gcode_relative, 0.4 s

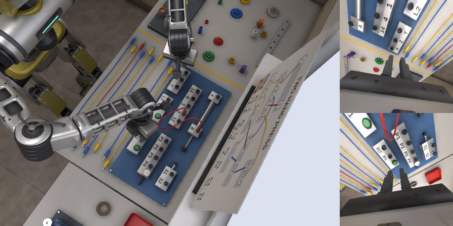R 496 -112 137, 8 -21 -97, 94 -31 14, 19. L 479 199 139, 5 20 -98, -98 -18 -8, 19. Base. Camera 649 -335 1163, -10 32 -94, 86 50 8

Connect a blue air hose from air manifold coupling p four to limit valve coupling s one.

T1 G91 G1 X-40.2 Y-34.9 Z-16.9 A-14.4 B5.9 C4.6 S18.9
T2 G91 G1 X-34.4 Y21.1 Z-19.1 A14.4 B3.6 C-2.6 S18.6
